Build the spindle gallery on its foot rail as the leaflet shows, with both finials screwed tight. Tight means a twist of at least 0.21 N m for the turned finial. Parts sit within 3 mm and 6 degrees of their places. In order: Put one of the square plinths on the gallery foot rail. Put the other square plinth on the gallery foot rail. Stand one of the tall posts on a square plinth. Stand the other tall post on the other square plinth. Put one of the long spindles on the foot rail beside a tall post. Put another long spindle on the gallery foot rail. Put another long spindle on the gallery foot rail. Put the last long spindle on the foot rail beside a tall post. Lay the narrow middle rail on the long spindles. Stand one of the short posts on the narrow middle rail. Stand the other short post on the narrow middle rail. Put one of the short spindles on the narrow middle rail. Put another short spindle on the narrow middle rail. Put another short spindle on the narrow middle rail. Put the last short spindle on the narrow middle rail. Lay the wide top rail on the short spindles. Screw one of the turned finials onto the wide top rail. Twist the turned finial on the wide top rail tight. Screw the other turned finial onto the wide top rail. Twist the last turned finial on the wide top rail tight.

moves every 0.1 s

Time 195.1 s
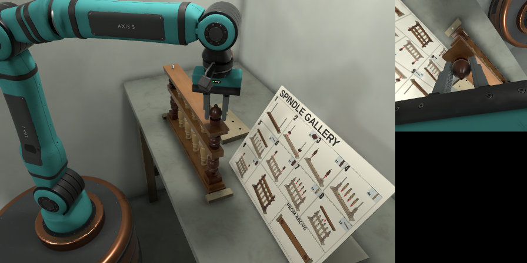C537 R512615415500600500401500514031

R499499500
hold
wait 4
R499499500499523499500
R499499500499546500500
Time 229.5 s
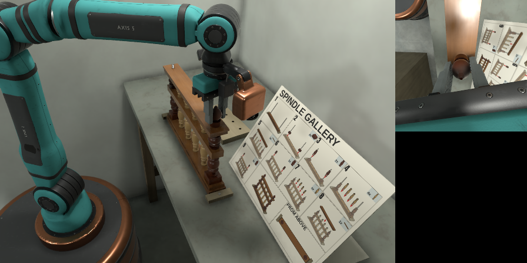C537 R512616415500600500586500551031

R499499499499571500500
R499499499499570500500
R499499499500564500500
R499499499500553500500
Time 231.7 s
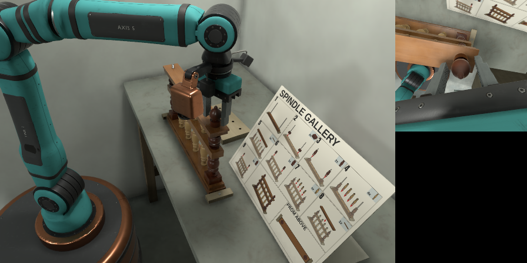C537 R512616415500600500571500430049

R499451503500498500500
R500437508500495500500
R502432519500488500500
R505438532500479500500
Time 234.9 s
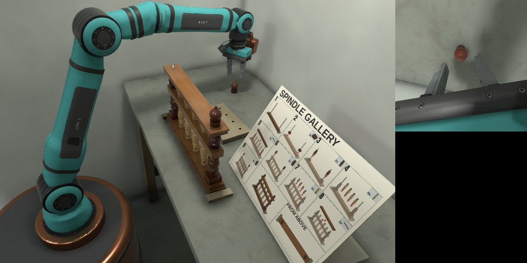C537 R541659554500600499422500562049

hold
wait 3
R500498497
hold
hold
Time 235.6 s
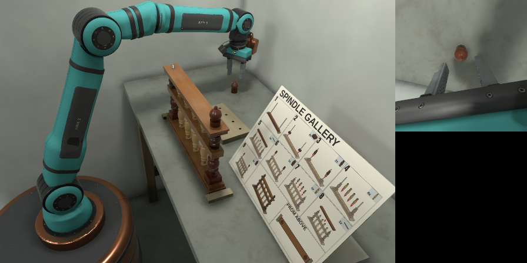C537 R542659554500600500422500562049

hold
hold
R499509499
R499520499
R500530499
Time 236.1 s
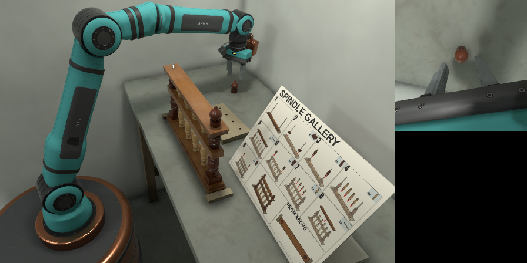C537 R542661553500600500422500563049

R500533499
R499531499
R499526499
R499517499
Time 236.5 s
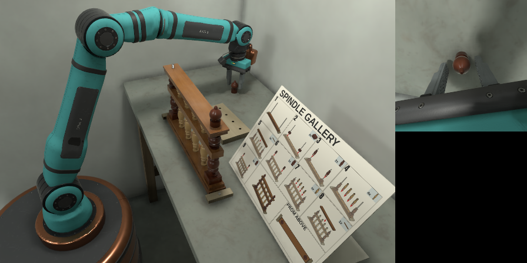C537 R542672553500600500422500563049

hold
hold
hold
R499499499500499500460
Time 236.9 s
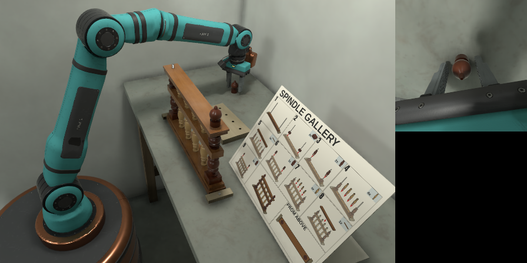C537 R542674553500600500422500563049

R499499499500499500460
R499499499500500500460
R500499499501500500468
hold
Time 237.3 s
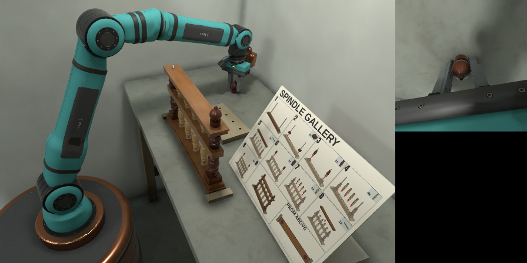C537 R542674553500600500422500562031

hold
hold
R498486499
R496474497500497500500
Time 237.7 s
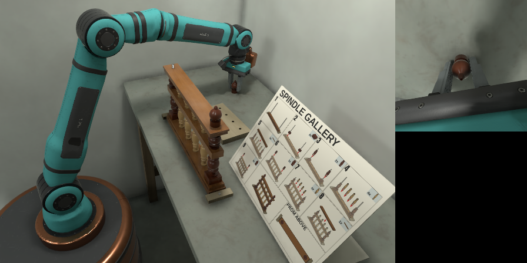C537 R542674553500600500422500562031

R487459488500488500500
R476451478500478500500
R465446467500467500500
R458444460500460500500
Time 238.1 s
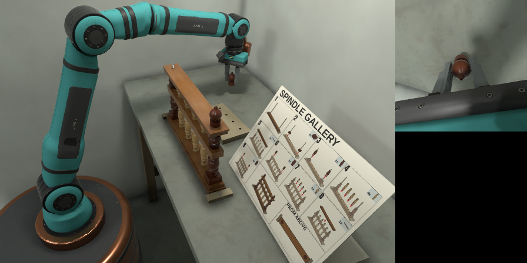C537 R536660548500600500411500545031

R454445457500456500500
R453445455500455500500
R452445455500454500500
R452444454499454501500
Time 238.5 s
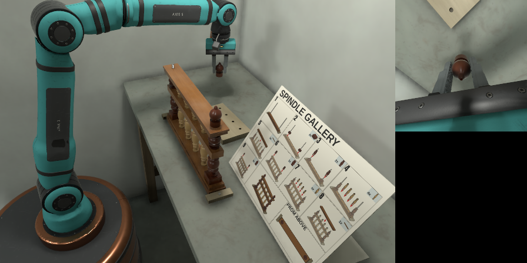C537 R521643534501600501400501496031

R452444454499454501500
R452444455499454501500
R452444454500454501500
R451444454500454501500
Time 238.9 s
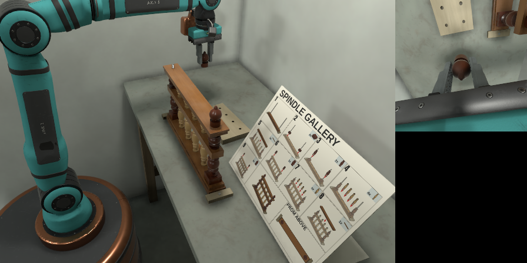C537 R506625520501600500415501447031

R451444454500454501500
R452445455499454500500
R454450457499456500500
R458459461499460500500
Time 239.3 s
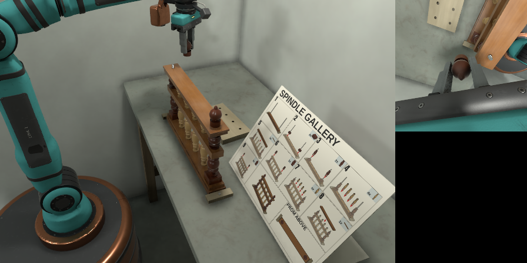C537 R491608505501600501453501412031

R465479468499467501500
R474500476499475501500
R484516485499485500500
R491523492500492500500
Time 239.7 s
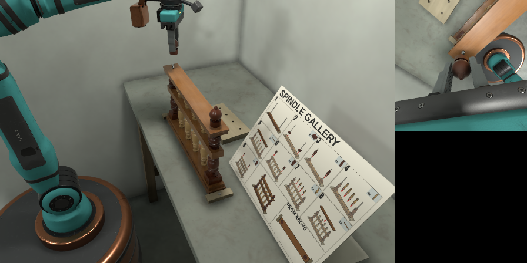C537 R481605497500600500482500402031

R496518496
hold
hold
hold
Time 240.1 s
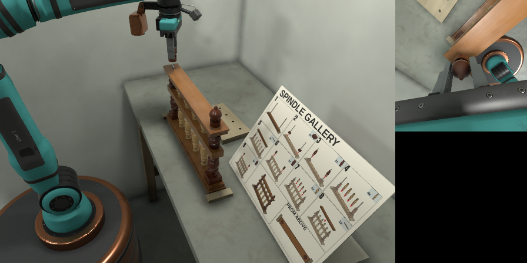C537 R481609496500600500485500401031

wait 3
R499499500
R498499501
hold
hold
R499499500
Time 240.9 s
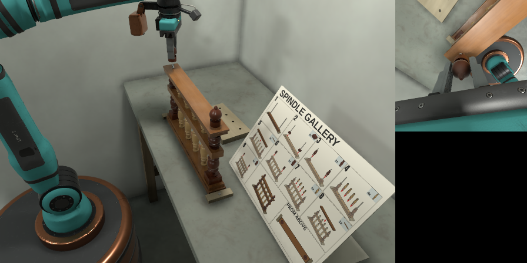C537 R480610496500600500485500401031

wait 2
R499500499
R499503499
R500505499
R500506499
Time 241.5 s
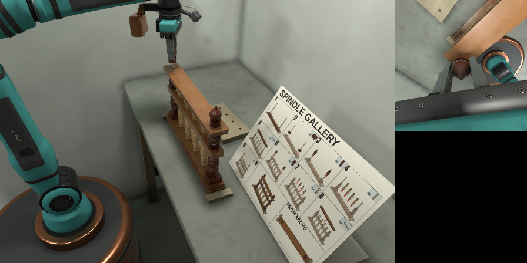C537 R480611496500600500485500401031

R500506500
R499506500
R499506500
R499506499
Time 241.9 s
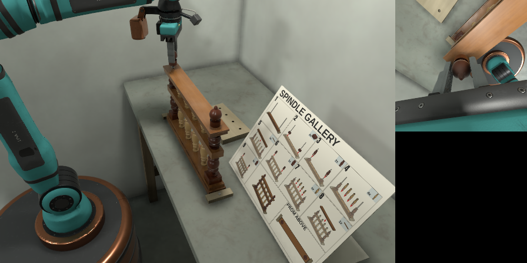C537 R481613496500600500485500401031

R499505499
R499505499
R499504499
R499504499
